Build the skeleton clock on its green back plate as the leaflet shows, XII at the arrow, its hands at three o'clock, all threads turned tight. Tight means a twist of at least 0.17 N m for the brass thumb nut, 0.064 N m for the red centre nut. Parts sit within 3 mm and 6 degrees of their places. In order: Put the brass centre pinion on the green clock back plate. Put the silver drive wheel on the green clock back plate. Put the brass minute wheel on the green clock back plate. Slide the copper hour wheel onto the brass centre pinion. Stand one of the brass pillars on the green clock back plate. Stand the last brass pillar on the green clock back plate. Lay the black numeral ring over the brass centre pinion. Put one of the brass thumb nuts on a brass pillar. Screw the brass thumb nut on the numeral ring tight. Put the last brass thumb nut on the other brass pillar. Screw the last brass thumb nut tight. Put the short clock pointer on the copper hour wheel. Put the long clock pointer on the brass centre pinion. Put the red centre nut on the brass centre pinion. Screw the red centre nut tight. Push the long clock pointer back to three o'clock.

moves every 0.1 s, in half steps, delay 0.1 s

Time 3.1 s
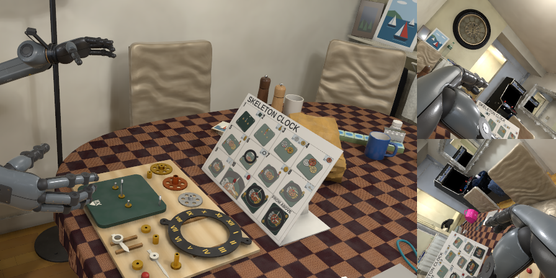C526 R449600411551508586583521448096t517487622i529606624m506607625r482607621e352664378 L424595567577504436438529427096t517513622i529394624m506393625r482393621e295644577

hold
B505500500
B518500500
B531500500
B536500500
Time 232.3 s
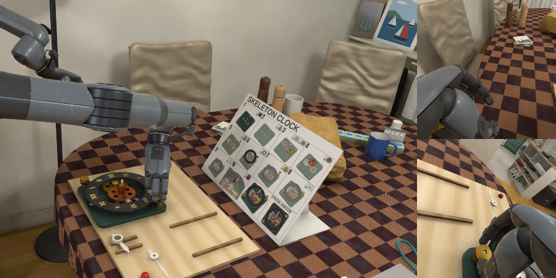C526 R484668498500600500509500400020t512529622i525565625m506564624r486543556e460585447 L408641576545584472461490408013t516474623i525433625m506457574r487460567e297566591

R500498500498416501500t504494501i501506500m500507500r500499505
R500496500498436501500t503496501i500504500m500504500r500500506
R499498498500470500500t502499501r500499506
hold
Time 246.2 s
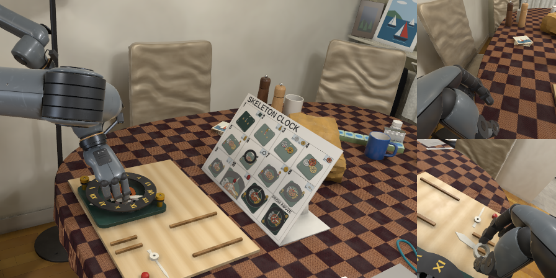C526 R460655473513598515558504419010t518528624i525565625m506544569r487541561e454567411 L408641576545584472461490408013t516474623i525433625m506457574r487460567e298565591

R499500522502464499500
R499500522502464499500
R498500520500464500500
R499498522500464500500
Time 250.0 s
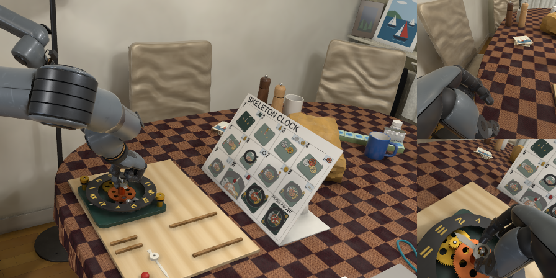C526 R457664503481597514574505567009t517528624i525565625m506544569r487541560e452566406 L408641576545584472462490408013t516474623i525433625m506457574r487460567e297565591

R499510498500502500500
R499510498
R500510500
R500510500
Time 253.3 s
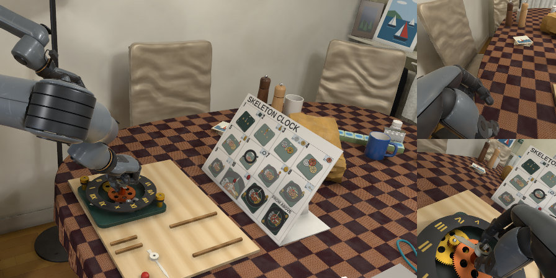C526 R457666503499597523572485567008t517530624i525563626m506544566r487542559e451571403 L408641576545584472461490408013t516474623i525433625m506457574r487460567e297565591

Rm500500502
Rr500499502
Rt500504499i500498500m500500502
hold
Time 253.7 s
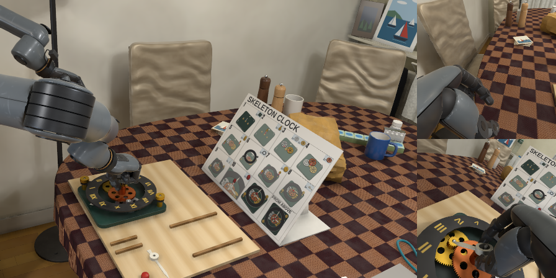C526 R457666503499597523572485567004t517532624i525560624m506544567r487541560e451570403 L408641576545584472461490408013t516474623i525433625m506457574r487460567e297565591

hold
hold
Rt500503499
Rt500501500i500499500
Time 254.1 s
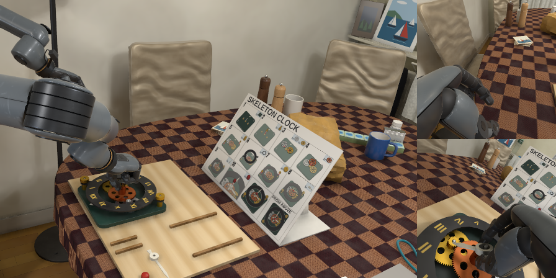C526 R457666503499597523572485567004t517532624i525560625m506544568r487541561e451570403 L408641576545584472461490408013t516474623i525433625m506457574r487460567e297565591

Rt500499500i500501500
Rt500499500i500502500
Rt500498500i500503500
Rt500498500i500503500
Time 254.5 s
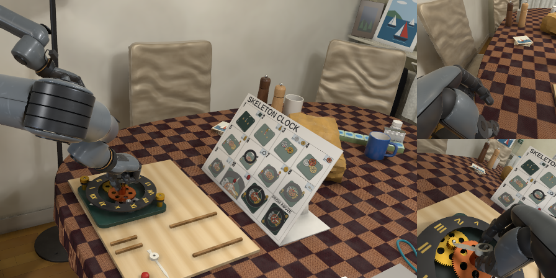C526 R457666503499597523572485567006t517531624i525561625m506544568r487541561e451570403 L408641576545584472462490408013t516474623i525433625m506457574r487460567e297565591

Rt500494500i500506500m500500501r500500501
Rt500490500i501510500m500499504r500499503
Rt500491500i501509500m500499505r500499504
Rm500500504r500499504
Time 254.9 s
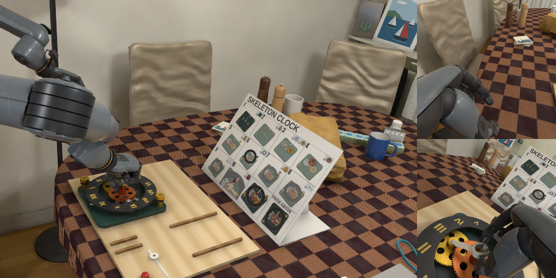C526 R457666503499597523572485567015t517525624i525567625m506544570r487541562e451570403 L408641576545584472461490408013t516474623i525433625m506457574r487460567e297565591

Rm500500503r500500503
hold
Rm500500501
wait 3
R499500503495498499500
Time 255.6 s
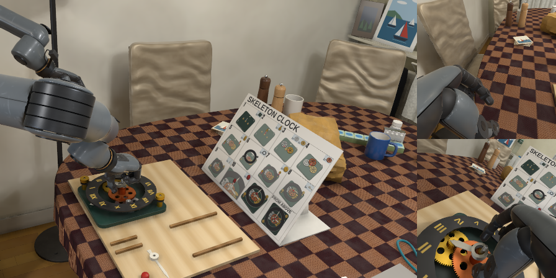C526 R457666503499597523572485567023t517519624i526573625m506544575r487540566e451570403 L408641576545584472461490408013t516474623i525433625m506457574r487460567e297565591

R499500503489496497500
R498498504483494494500
R497496506476492491500
R498496508472490488500
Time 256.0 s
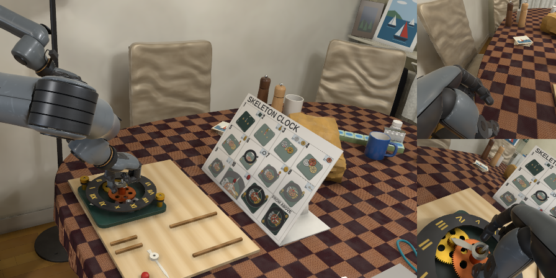C526 R457666503500599516570488570023t517519624i526573625m506544575r487540566e452570406 L408641576545585472461490408013t516474623i525433625m506457574r487460567e297565591

R497498506473488490500e514484540
R499498505480490493500
R499498503485494495500
hold
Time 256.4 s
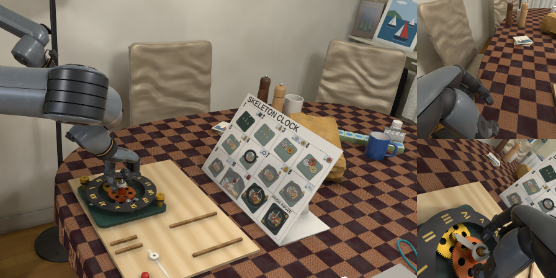C526 R457665504507600498564497577023t517519624i526573625m506544575r487540566e455567413 L408641577545584472462490408013t516474623i525433625m506457574r487460567e297565591

R500500500497500499500
R500500500
hold
Rt500504500i500498500
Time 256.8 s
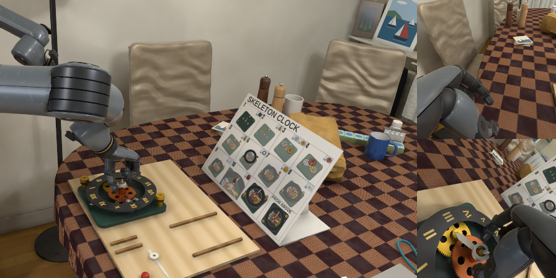C526 R457665504508600494563499578023t517519624i526573625m506544575r487540566e456567415 L408641576545584472461490408013t516474623i525433625m506457574r487460567e297565591

Rt500506500i499496500
R497502499t500506500
Rt500505500i499496500
Rt500505500i499496500
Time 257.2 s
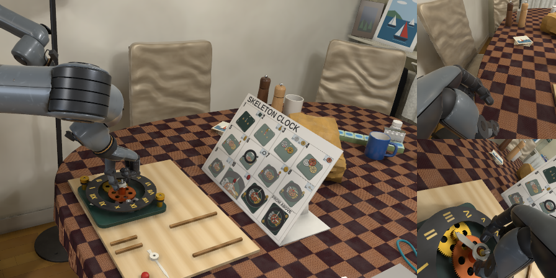C526 R456666504508600495563499578015t517525624i526569625m506544575r487540566e456567415 L408641576545584472461490408013t516474623i525433625m506457574r487460567e297565591

Rt500504500i499496500
Rt500500499i499495500
Rt500499500i499495500
Rt501505499i500497499
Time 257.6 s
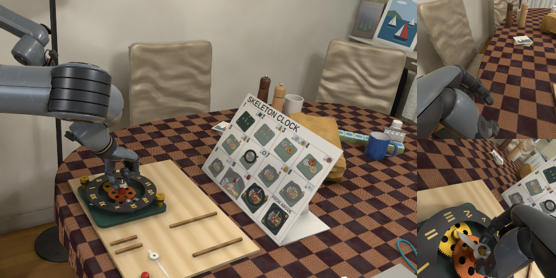C526 R456665504508600495563499578011t517527624i525565625m506544575r487540566e456567415 L408641576545584472461490408013t516474623i525433625m506457574r487460567e297565591

Rt501510498i500496498m500500497r500500497
hold
Ri500494498m500500497r500500497
Rm500500497r500500497
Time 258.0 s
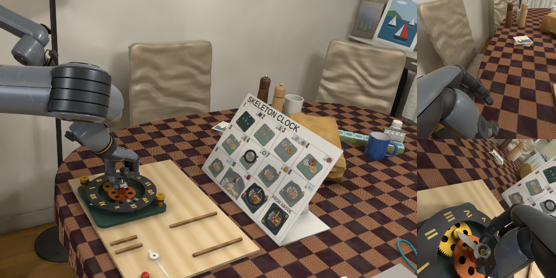C526 R456666504508600495563499578009t516529623i525565624m506544572r487540564e456567415 L408641576545584472461490408013t516474623i525433625m506457574r487460567e297565591

R502500499501500502500m500500497r500500497
R502500499505502504500m500500497r500500497
R503500498511504510500
R504500495514506515500m500500497r500501498
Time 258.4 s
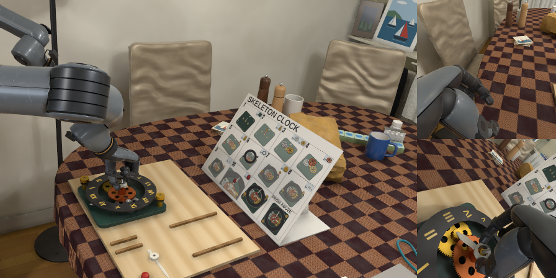C526 R456666504506600497564499577009t516529623i525565624m506544569r487540560e455567414 L408641576545584472461490408013t516474623i525433625m506457574r487460567e297565591

R504500495514506515500
R504502495512506512500
R501500497507504508500
R500500500
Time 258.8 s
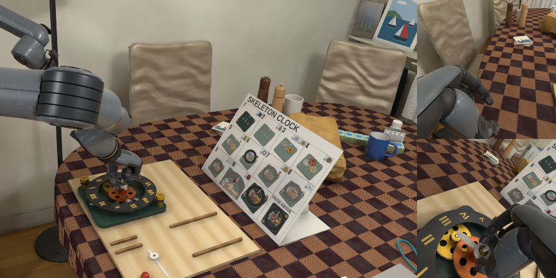C526 R457666503496600506567498574009t516529623i525565624m506544566r487541559e454567409 L408641576545584472461490408013t516474623i525433625m506457574r487460567e297565591

R500500500501500502500
hold
hold
R502500499505504504500
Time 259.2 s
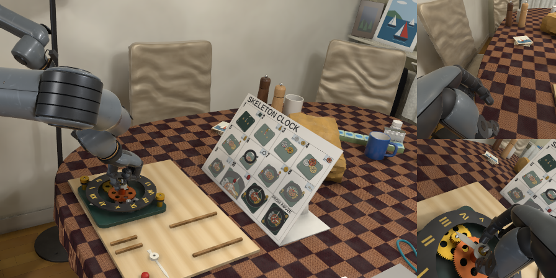C526 R457666503495600507568499574009t516529623i525565624m506544566r487541559e453567409 L408641576545584472462490408013t516474623i525433625m506457574r487460567e297565591

R501502497511508510500
R502502496513510513500
R502502496513508513500
R502502499508506509500
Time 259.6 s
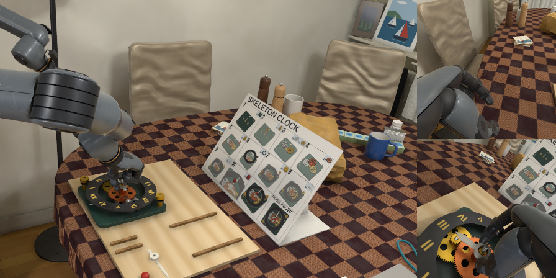C526 R457666503488598514572499570009t516529623i525565624m506544566r487541559e452568407 L408641576545584472461490408013t516474623i525433625m506457574r487460567e297565591

hold
R500502500500500500500
hold
Rt503507499m500501499r500501499
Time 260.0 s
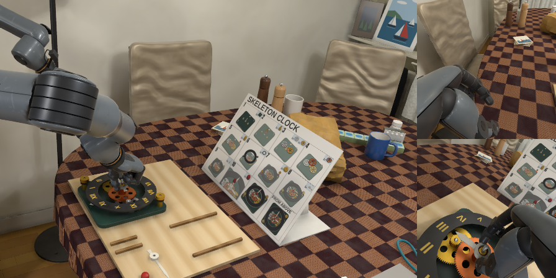C526 R457666503485598517573499568009t516529623i525565624m506544566r487541559e452568405 L408641576545584472461490408013t516474623i525433625m506457574r487460567e297565591

hold
hold
hold
R498502501502500499500
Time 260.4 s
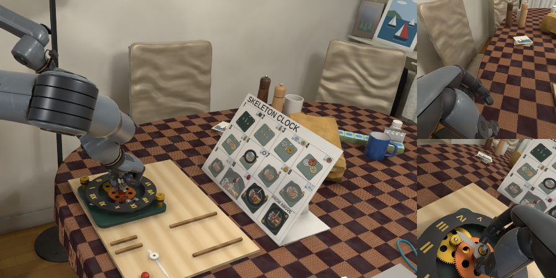C526 R457666503486598517573499568010t517529624i525565624m506545565r487542558e452568405 L408641576545584472461490408013t516474623i525433625m506457574r487460567e297565591

R500504500
hold
R500502500
hold
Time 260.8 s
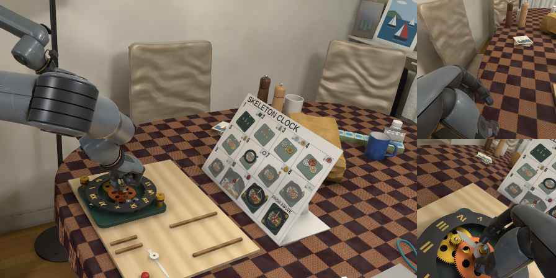C526 R457667503486597517573498568010t517529624i525565624m506545565r487542558e452569405 L408641576545584472461490408013t516474623i525433625m506457574r487460567e297565591

hold
R500500500500496500500
R500500500500494500500
R500500500500494500500
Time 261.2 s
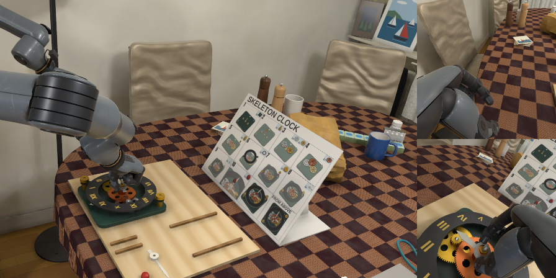C526 R457667503486597517572498570010t517529624i525565624m506545565r487542558e452568405 L408641576545584472461490408013t516474623i525433625m506457574r487460567e297565591

R500500500500496500500
hold
R500500500500498500500
Rt500507499
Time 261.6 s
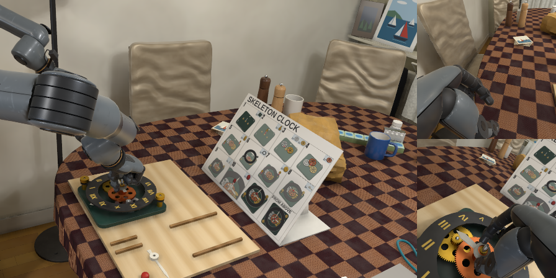C526 R457667503485597517570498572010t517529624i525565624m506545565r487542558e452568405 L408641576545584472461490408013t516474623i525433625m506457574r487460567e297565591

hold
Rt500505499i499495499
Rt501502500i500498500
Rt501499500i500501500
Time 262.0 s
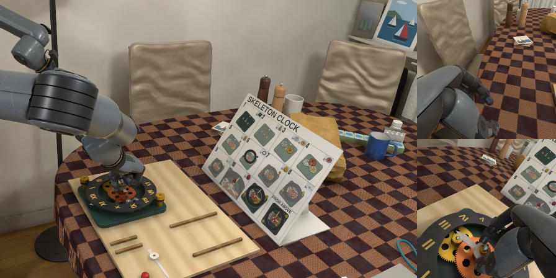C526 R457667503485597517569498572010t516529624i525566625m506545565r487542558e452568405 L408641576545584472461490408013t516474623i525433625m506457574r487460567e297565591

Rt501498500i500501500
Rt501498500i500502500
Rt500497500i500502500
Rt500493500i500506500m500500502r500499501
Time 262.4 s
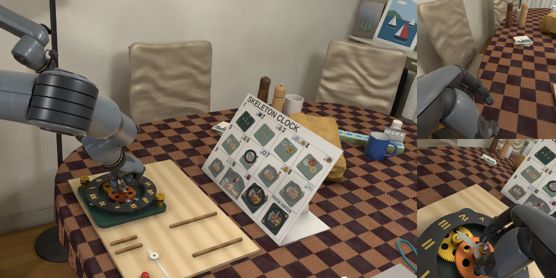C526 R457667503485597517569498572013t517527624i525568625m506545565r487542558e452568405 L408641576545584472461490408013t516474623i525433625m506457574r487460567e297565591

Ri501504500m500499505r500499505
Rm500499507r500499505
Rm500500506r500499506
Rm500500504r500499504
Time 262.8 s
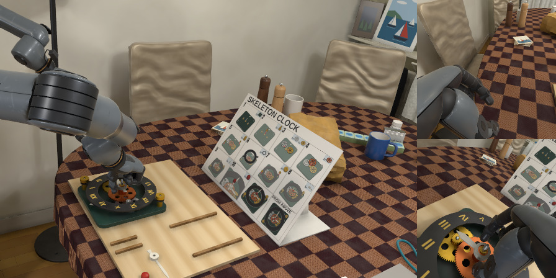C526 R457667503485597517569498572021t517520624i526572625m506544571r487541562e452568405 L408641576545584472461490408013t516474623i525433625m506457574r487460567e297565591

Rm500500503r500499503
Rr500500502
R500498500
hold
hold
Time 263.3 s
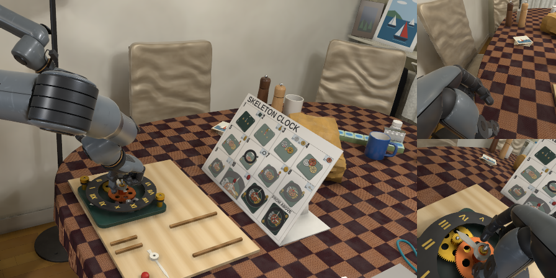C526 R457667503485597517569498572021t517520624i526572625m506544575r487540566e452568405 L408641576545584472461490408013t516474623i525433625m506457574r487460567e297565591

hold
R501492497500502500500
R503484494500504500500
R507472484500510500500
R514464473500516500500
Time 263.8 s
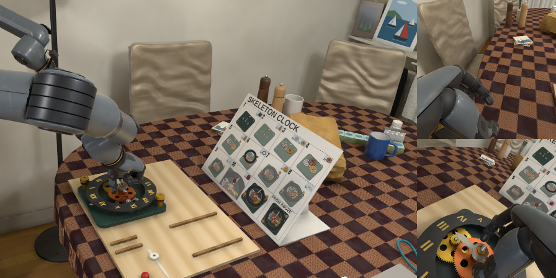C526 R457665502485597517570498571021t517520624i526572625m506544575r487540567e451567404 L408641576545584472461490408013t516474623i525433625m506457574r487460567e297565591

R525464455499524503500
R532472440499530503500
R539486428499532503500
R538498427499530503500
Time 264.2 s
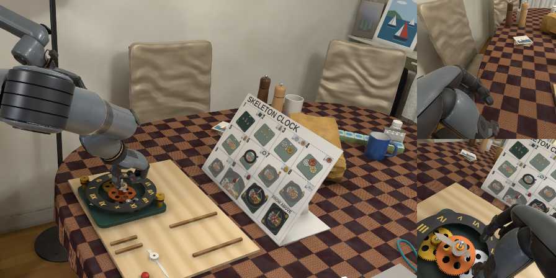C526 R463658493488597519582499558021t517520624i526572625m506544575r487540567e444563395 L408641576545584471461490408013t516474623i525433625m506457574r487460567e297565591

R532508437498526501500
R525514455498520501500
R515514475498512501500
R507510489500506500500
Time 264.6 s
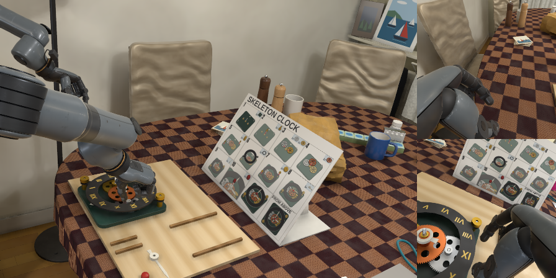C526 R470659480490597520591501541021t517520624i526572625m506544575r487540567e438562388 L408641576545584472461490408013t516474623i525433625m506457574r487460567e297565591

R502506496
hold
hold
R500500500i500501500
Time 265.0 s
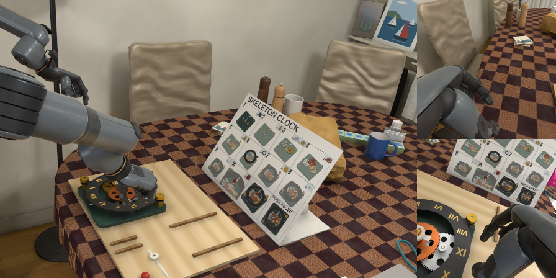C526 R471661479491597521592501539021t517520624i526572625m506544575r487540567e438562388 L408641576545584472462490408013t516474623i525433625m506457574r487460567e297565591

Rt500496500i501505501
Rt500487501i502516502
Rt500476500i503526501
Rt500472498i502525498
Rt500479497i502517497
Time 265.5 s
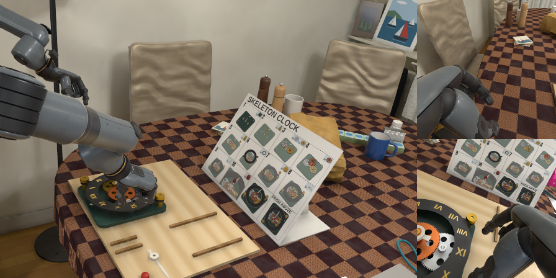C526 R471661479491597521592501539050t517503625i528594627m506544575r487540567e438562388 L408641576545584472461490408013t516474623i525433625m506457574r487460567e297565591

hold
hold
hold
hold
hold
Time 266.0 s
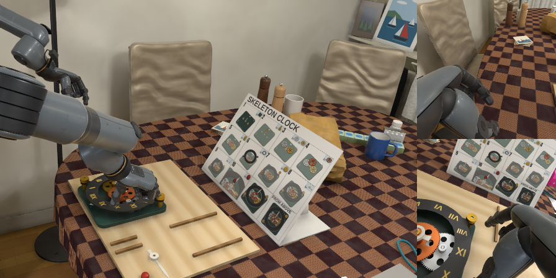C526 R471661479491597521592501539071t517487622i529605623m506544575r487540567e438562388 L408641576545584472461490408013t516474623i525433625m506457574r487460567e297565591

R502502496498502501500t500508502i499493502
R504504491498504501500t500514502i499487502
R507506484500506500500t500516498i499484499
R510508478500510500500t500512495i499489496
R513512474500512500500t500511489i499491490
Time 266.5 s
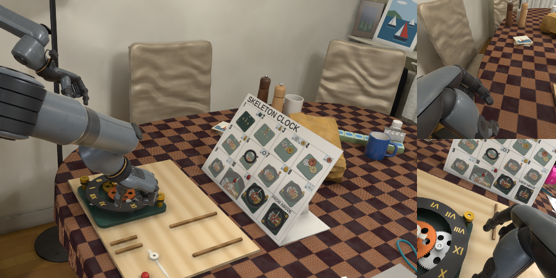C526 R472661477491597520593501536052t517500624i528592625m506544575r487540567e437562387 L408641576545584472461490408013t516474623i525433625m506457574r487460567e297565591

R517514469501514502500t500512486i499489485
R521516460501518502500t500511489i499489488
R522518455498520501500t500510494i499489494
R524520454498522501500t500501500i500499500
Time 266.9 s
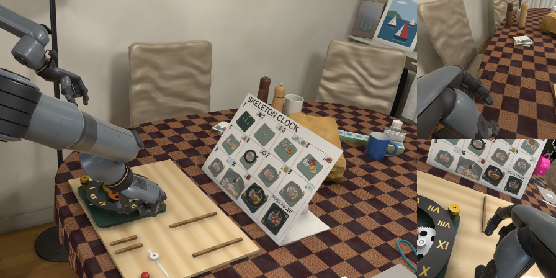C526 R475664470492597522597502526029t517516609i527577610m506544575r487540567e436562386 L408641576545584472461490408013t516474623i525433625m506457574r487460567e297565591

R525522453498522501500t501509498i500491497m500500498r500500498
R524520454498522501500t500503500i500497500m500500501r500500501
R524520454498522501500t500505498i499494498m500500499r500500499
R523520456500520500500t500497500i500501501m500500501r500500501
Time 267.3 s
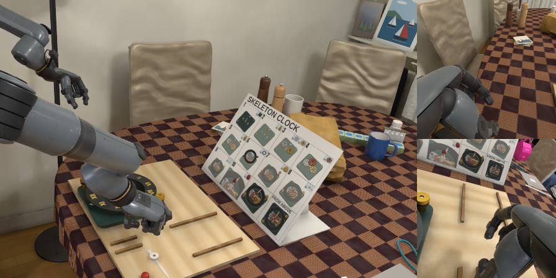C526 R481669460494597522599504510017t518523607i526569608m506544574r487540566e435563385 L408641576545584472461490408013t516474623i525433625m506457574r487460567e297565591

R521522460500518500500t500499500i500498500
R517520467498516501500i500502501
R513516474498512501500
R509514481500510500500
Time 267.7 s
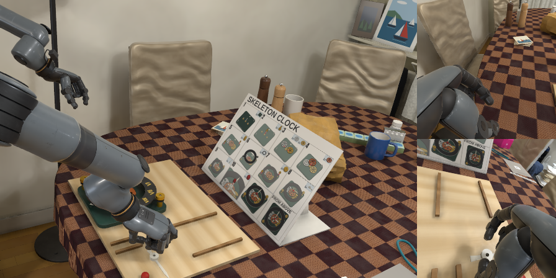C526 R485674452497598522600504496017t517522607i526568608m506544575r487540567e435563385 L408641576545584472461490408013t516474623i525433625m506457574r487460567e297565591

R505512485500506500500
R504510491500504500500
R502508496
hold
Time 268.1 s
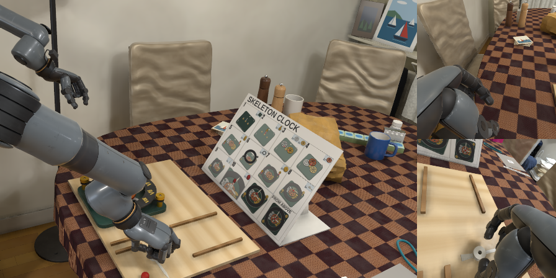C526 R487676448498597522599505490018t517523607i526570609m506544575r487540567e436564385 L408641576545584472461490408013t516474623i525433625m506457574r487460567e297565591

hold
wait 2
R500504500
R501510502
R500518504
